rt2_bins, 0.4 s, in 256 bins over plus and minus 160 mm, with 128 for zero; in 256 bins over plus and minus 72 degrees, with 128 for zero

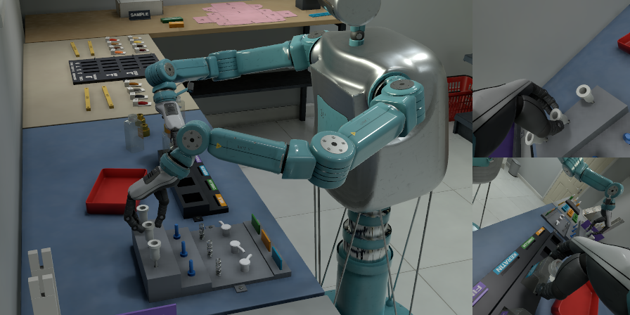R 553 -125 89, 0 0 -100, -1 100 0, 45, tips 15 16 124, 24 76 125, 7 76 125. L 703 289 121, 0 0 -100, -100 0 0, 22, tips 16 -27 124, 24 -64 126, 7 -64 126. Base. Camera 861 1461 839, -26 -86 -43, -96 29 0

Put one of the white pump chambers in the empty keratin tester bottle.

0 128 128 148 128 128 128 102 128 124 128 128 133 128 128 134 128 128 128 128 128 128 128 242 129 120 126 127 130 127 128 130 127 128 128 128
